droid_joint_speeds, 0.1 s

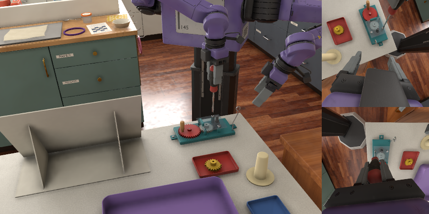R joints 125 -8 69 96 -33 -75 151, 337 133 202, 0 1 -100, 66 75 1, 30. L joints 103 104 71 134 -48 -84 -33, 346 290 167, 6 -49 -87, -99 -12 1, 80. Torso joints 771. Base. Camera 1338 429 730, -76 -39 -52, -43 90 -6

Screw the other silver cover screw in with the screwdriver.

[-0.43, 0.12, 0.29, -0.02, -0.29, -0.45, -1.75, 0.79, 0.00, -0.02, 0.00, -0.01, 0.00, 0.00, 0.00, 0.15, -0.001, 0.000, 0.000, 0.00]
